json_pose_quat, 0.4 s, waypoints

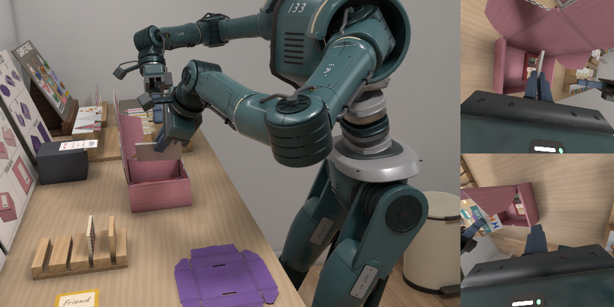R 417 -155 132, -1 50 -86, 4 -86 -50, 0. L 422 63 129, 41 -56 -72, -6 -81 59, 4. Base. Camera 441 1186 451, -14 -94 -30, -99 16 -5
{"right": {"position": [0.417, -0.155, 0.132], "rotation": [0.261, -0.965, -0.021, 0.001], "gripper": 0.000}, "left": {"position": [0.422, 0.063, 0.129], "rotation": [0.309, 0.927, 0.039, 0.210], "gripper": 0.004}, "base": [0.000, 0.000, 0.000]}

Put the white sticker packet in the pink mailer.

{"right": {"rotation": [0.261, -0.965, -0.020, 0.001]}, "left": {"position": [0.424, 0.047, 0.128], "rotation": [0.315, 0.921, 0.088, 0.210], "gripper": 0.000}}
